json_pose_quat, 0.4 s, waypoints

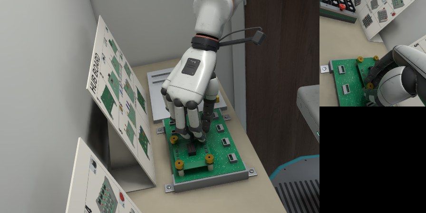R 522 210 60, 0 0 -100, 62 78 0, 12, tips 21 49 177, 34 82 179, 9 82 179, -14 57 94, -30 56 85. Camera 528 809 561, 11 -82 -57, -99 -2 -17
{"arm": {"position": [0.522, 0.210, 0.060], "rotation": [0.001, -0.329, -0.944, -0.001], "gripper": 0.012, "thumb": [0.021, 0.049, 0.177], "index": [0.034, 0.082, 0.179], "middle": [0.009, 0.082, 0.179], "ring": [-0.014, 0.057, 0.094], "little": [-0.030, 0.056, 0.085]}}

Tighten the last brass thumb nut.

{"arm": {"position": [0.522, 0.210, 0.059], "rotation": [0.004, -0.366, -0.931, 0.003], "gripper": 0.000, "thumb": [0.025, 0.081, 0.165], "index": [0.031, 0.068, 0.173], "middle": [0.008, 0.068, 0.172], "ring": [-0.014, 0.057, 0.090], "little": [-0.029, 0.056, 0.080]}}
